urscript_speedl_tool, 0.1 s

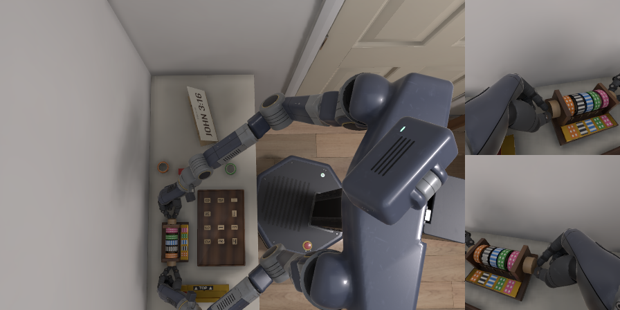R -215 1364 -1, 1 72 -69, -100 0 -1, 0, tips 14 38 124, 16 55 125, 6 43 74, -10 40 66, -22 39 60. L -210 1364 -185, -2 73 69, 100 0 2, 0, tips 15 -38 125, 16 -55 125, 6 -43 75, -10 -40 66, -21 -39 60. Base. Camera 1405, 0 99 15, 100 0 0

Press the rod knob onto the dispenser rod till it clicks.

speedl(in_tool([0.013, -0.004, 0.014, 0.00, 0.00, 0.00]), a=5) # right
rq_move(255) # right
set_thumb([0.000, 0.000, 0.000]) # right
set_index([0.000, 0.000, 0.000]) # right
set_middle([0.000, 0.000, 0.000]) # right
set_ring([0.000, 0.000, 0.000]) # right
set_little([0.000, 0.000, 0.000]) # right
speedl(in_tool([0.013, 0.001, 0.015, 0.00, 0.00, 0.00]), a=5) # left
rq_move(254) # left
set_thumb([0.000, 0.000, 0.000]) # left
set_index([0.005, -0.008, 0.009]) # left
set_middle([0.000, 0.000, 0.000]) # left
set_ring([0.000, 0.000, 0.000]) # left
set_little([0.000, 0.000, 0.000]) # left
set_base([0.000, 0.000, 0.00])
